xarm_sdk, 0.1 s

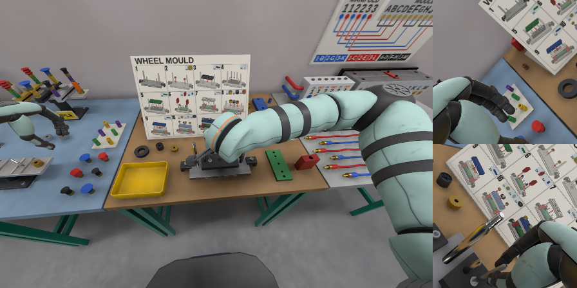R 453 -23 941, 5 1 -100, 98 18 5, 0, tips 13 30 105, 13 49 105, 5 37 59. L 436 332 1053, 0 0 -100, -100 0 0, 30, tips 13 -18 105, 20 -60 105, 6 -61 106. Base. Head -6 39. Camera 178 -7 1304, 64 -8 -76, -10 -99 2
right.set_servo_cartesian([453.0, -22.5, 941.0, 177.3, -0.2, 100.2])
right.set_gripper_position(5)
right.move_thumb(12.8, 29.9, 104.7)
right.move_index(13.4, 49.0, 105.2)
right.move_middle(5.1, 36.8, 59.2)
left.set_servo_cartesian([436.0, 331.9, 1053.3, 180.0, 0.0, -90.0])
left.set_gripper_position(312)
left.move_thumb(12.6, -18.2, 104.6)
left.move_index(20.3, -60.2, 105.1)
left.move_middle(5.9, -60.6, 105.5)
base.move(0.0, 0.0, 0.0)
head.move(-5.8, 38.7)

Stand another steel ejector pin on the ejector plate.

right.set_servo_cartesian([452.8, -22.4, 941.1, 177.3, -0.2, 100.2])
right.set_gripper_position(58)
right.move_thumb(12.8, 27.2, 104.7)
right.move_index(12.4, 52.1, 105.2)
right.move_middle(5.1, 36.7, 59.5)
left.set_servo_cartesian([436.0, 331.8, 1053.4, 180.0, 0.0, -90.0])
left.set_gripper_position(314)
left.move_thumb(12.8, -17.9, 104.6)
left.move_index(20.3, -59.4, 105.1)
left.move_middle(5.9, -60.3, 105.5)
base.move(-0.1, 0.1, 0.0)
head.move(-5.7, 38.8)
